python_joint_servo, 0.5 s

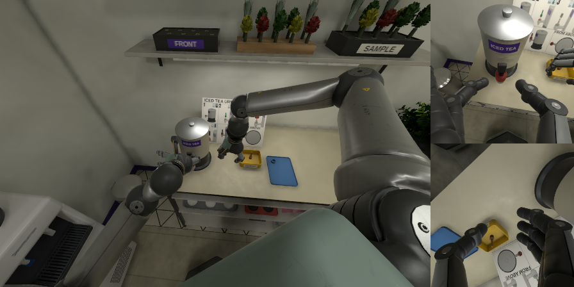R joints 100 53 -116 112 -68 -10 119, 512 -293 195, 16 -4 -99, 87 48 12, 47, tips 0 -33 145, 23 31 146, 0 31 147, -23 30 146. L joints 27 13 -53 124 -13 -86 140, 515 -80 301, 71 -32 -63, -40 -92 1, 42, tips 0 30 145, 23 -100 132, 0 -29 147, -23 -99 133. Torso joints 853. Base. Head -25 47. Camera 127 -35 780, 62 -28 -73, -42 -91 0
right.servo_j([1.746, 0.918, -2.024, 1.952, -1.188, -0.179, 2.074])
right.gripper.move(0.047)
right.move_thumb(0.000, -0.033, 0.145)
right.move_index(0.023, 0.031, 0.146)
right.move_middle(0.000, 0.031, 0.147)
right.move_ring(-0.023, 0.030, 0.146)
left.servo_j([0.463, 0.222, -0.926, 2.168, -0.226, -1.501, 2.444])
left.gripper.move(0.042)
left.move_thumb(0.000, 0.030, 0.145)
left.move_index(0.023, -0.100, 0.132)
left.move_middle(0.000, -0.029, 0.147)
left.move_ring(-0.023, -0.099, 0.133)
torso.move(0.853)
base.move(0.000, 0.000, 0.000)
head.move(-0.429, 0.817)

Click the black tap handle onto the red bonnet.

right.gripper.move(0.046)
right.move_middle(0.000, 0.032, 0.147)
right.move_ring(-0.023, 0.031, 0.146)
left.servo_j([0.460, 0.220, -0.922, 2.179, -0.226, -1.515, 2.439])
left.move_index(0.023, -0.102, 0.129)
left.move_middle(0.000, -0.029, 0.146)
left.move_ring(-0.023, -0.103, 0.129)
